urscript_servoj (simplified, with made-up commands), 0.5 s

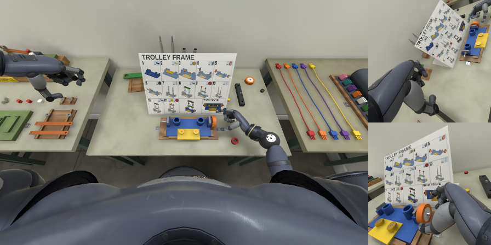R joints -23 24 6 113 94 -42 -15, 405 -170 66, 14 87 -48, 97 -1 26, 47, tips 15 4 124, 15 89 126, 6 43 72, -10 41 63, -22 40 55. L joints 57 103 -46 127 112 -59 -15, 380 350 302, 0 0 -100, -76 64 0, 31, tips 16 -15 107, 16 -78 107, 6 -44 74, -10 -40 66, -21 -39 60. Torso joints 641. Base. Head 0 63. Camera 113 0 612, 45 0 -89, 0 -100 0
right: servoj([-0.4018, 0.4148, 0.1005, 1.9743, 1.6374, -0.7398, -0.2650])
right: rq_move(130)
right: set_thumb([0.015, 0.004, 0.124])
right: set_index([0.015, 0.089, 0.126])
right: set_middle([0.006, 0.043, 0.072])
right: set_ring([-0.010, 0.041, 0.063])
right: set_little([-0.022, 0.040, 0.055])
left: servoj([1.0027, 1.8015, -0.8104, 2.2114, 1.9531, -1.0329, -0.2705])
left: rq_move(174)
left: set_thumb([0.016, -0.015, 0.107])
left: set_index([0.016, -0.078, 0.107])
left: set_middle([0.006, -0.044, 0.074])
left: set_ring([-0.010, -0.040, 0.066])
left: set_little([-0.021, -0.039, 0.060])
set_torso([0.641])
set_base([0.000, 0.000, 0.0000])
set_head([-0.0014, 1.1003])

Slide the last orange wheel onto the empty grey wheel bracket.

right: servoj([-0.4052, 0.4340, 0.1220, 1.9863, 1.6573, -0.7567, -0.2555])
right: rq_move(129)
right: set_thumb([0.014, 0.004, 0.124])
right: set_index([0.015, 0.090, 0.125])
right: set_middle([0.006, 0.044, 0.075])
right: set_ring([-0.010, 0.041, 0.066])
right: set_little([-0.022, 0.040, 0.059])
left: set_index([0.016, -0.079, 0.108])
set_base([0.000, 0.000, -0.0003])
